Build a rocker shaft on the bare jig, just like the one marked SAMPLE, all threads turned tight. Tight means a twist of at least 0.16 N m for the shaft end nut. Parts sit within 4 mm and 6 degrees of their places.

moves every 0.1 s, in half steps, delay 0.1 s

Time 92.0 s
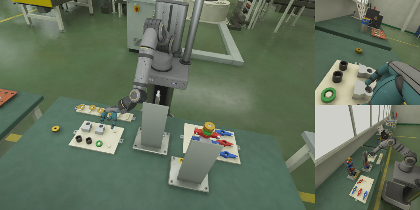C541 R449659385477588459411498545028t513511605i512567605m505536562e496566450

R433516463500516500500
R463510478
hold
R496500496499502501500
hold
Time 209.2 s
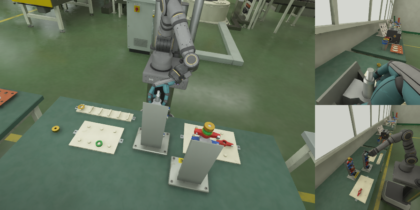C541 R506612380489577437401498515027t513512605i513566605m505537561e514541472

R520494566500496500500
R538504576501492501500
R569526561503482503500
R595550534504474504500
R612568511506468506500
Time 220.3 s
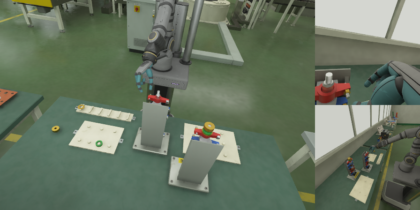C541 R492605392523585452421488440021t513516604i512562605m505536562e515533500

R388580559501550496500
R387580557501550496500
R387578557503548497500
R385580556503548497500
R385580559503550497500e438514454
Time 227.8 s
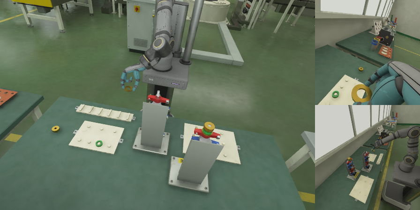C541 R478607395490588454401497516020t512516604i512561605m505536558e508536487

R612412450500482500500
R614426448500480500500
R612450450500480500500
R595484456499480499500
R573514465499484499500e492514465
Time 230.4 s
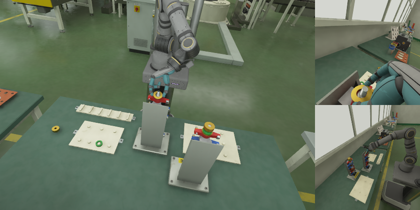C541 R507602382499588453400498498021t513516605i512561605m505536558e509539478

R499506507
R499506504t500504499i501495499
R500506500t500503500
R499504496t499499500i500501500m500500505
Ri500502501
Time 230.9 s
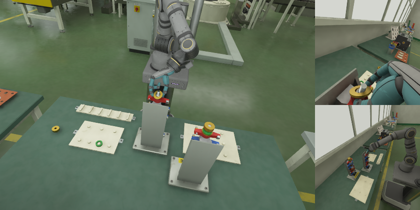C541 R506604383499588453400498498015t514520604i513559605m505536558e509539478

hold
hold
hold
Rt500496501i500502500
Rt499490500i499508499
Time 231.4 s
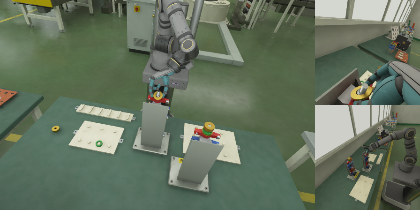C541 R507604382499588453400498498017t513519604i513561606m505536562e509539478

Rt499489500
Rt499490500i500505500
Rt499493499
Rt500498500
Rt500503500i500499500
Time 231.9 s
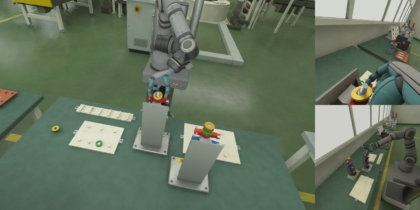C541 R507604382499588453400498498033t512507604i513569605m505536563e509539478

Rt501504500
hold
R500500500500504500500
R500500500500508500500
R499500499500512500500
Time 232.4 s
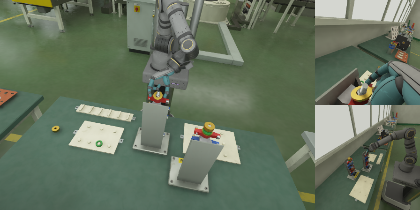C541 R507604382499588453400498499030t513510604i513568605m505536563e509539477

R499498499500512500500
R499498499500512500500
R499498499500512500500
R499498499500512500500
R499500499500514500500
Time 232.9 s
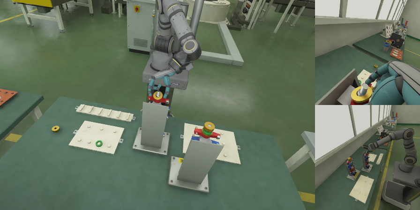C541 R507604382495588453400498507029t513510604i513568605m505536563e509540475

R499498499501514499500
R499498499501514499500
R499498499500512500500
R499500499500512500500
R499498499500512500500
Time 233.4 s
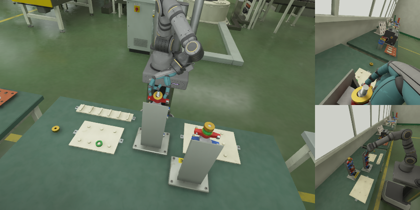C541 R506603382492588454401498515029t513510604i513568605m505536563e509542472

R499498499500512500500
R499498499500512500500
R500498497500512500500
R500498500500512500500
R499498499500514500500
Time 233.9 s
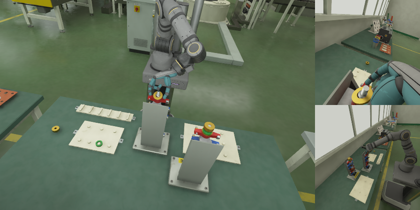C541 R506603382487588455403498523029t513510604i513568605m505536563e509543470

R500498500500514500500
R499498499500512500500
R499498499500512500500
R499500499500512500500
hold
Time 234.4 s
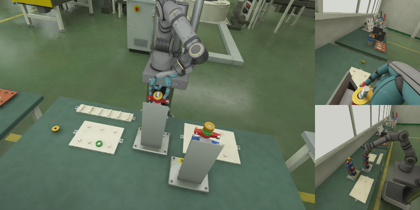C541 R506603382484588456405498531029t513510604i513568605m505536563e510545467

hold
hold
hold
R499500501t500503500i500497500
R500500503t500505500i500495500
Ri500495500
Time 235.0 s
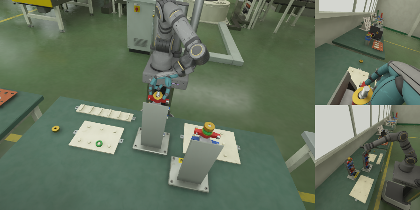C541 R506603382482588456406498534027t513512604i513566605m505536563e510546466

Rt500504500i500495500
Rt500500501i500499500
Rt500503500i500497500m500500498
hold
Rt500505499i500496499m500500497
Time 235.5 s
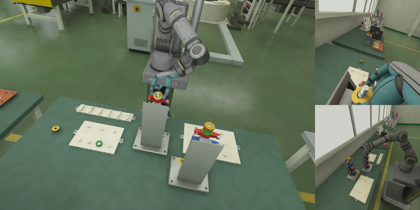C541 R507603382482588456406498534022t513514605i513561605m505536562e510546466

Rt500505499i501496499m500500497
hold
hold
Rm500500499
hold
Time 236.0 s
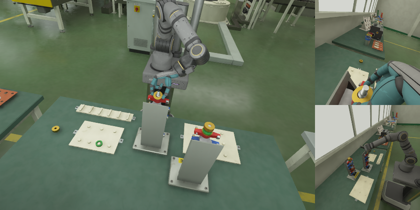C541 R507603382482588456406498534021t513515604i513560605m505536558e510546466

hold
R499498501492500503500
R500496503483500506500
R500496506472500509500
R500496506462500513500
R502498507458500515500
R502498507455500518500
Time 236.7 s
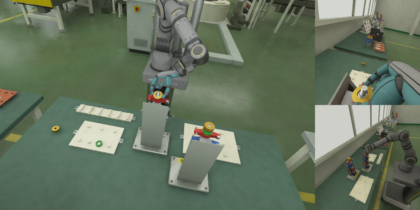C541 R507602382479582447406498534021t513515604i513560605m505536558e511544469

R502500507456500516500
R502500507456500516500
R501500504462500513500
R501500504470500510500
R499500501482500507500
